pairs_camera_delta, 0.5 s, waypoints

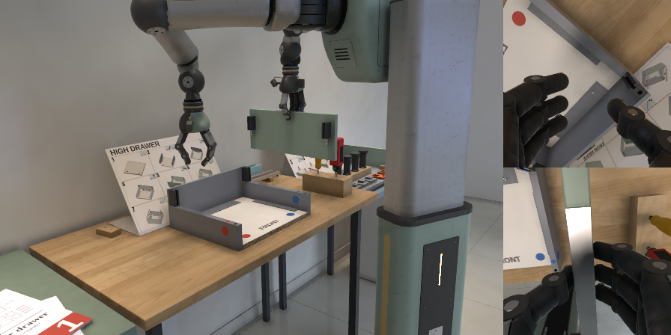R 144 -191 1557, 3 97 25, 68 -20 70, 10, tips 0 -16 144, 23 12 146, 0 12 146, -23 11 146. L -167 -25 1295, 3 97 25, -99 1 10, 36, tips 0 28 145, 23 -26 146, 0 -26 146, -23 -26 146. Base. Camera 521, -4 -97 -24

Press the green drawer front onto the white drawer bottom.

R: position x=+1 y=-2 z=+0 rotation rx=+0.0 ry=+0.0 rz=+0.1 grip=-10 thumb thumb_x=+0 thumb_y=+25 thumb_z=-13 index index_x=+0 index_y=-15 index_z=-7 middle middle_x=+0 middle_y=-15 middle_z=-7 ring ring_x=+0 ring_y=-16 ring_z=-8 | L: position x=+1 y=-1 z=+0 rotation rx=+0.0 ry=+0.0 rz=+0.1 grip=+1 thumb thumb_x=+0 thumb_y=+0 thumb_z=+0 index index_x=+0 index_y=+0 index_z=+0 middle middle_x=+0 middle_y=+0 middle_z=+0 ring ring_x=+0 ring_y=+0 ring_z=+0 | base forward=-44 left=+38 turn_left=+6.3
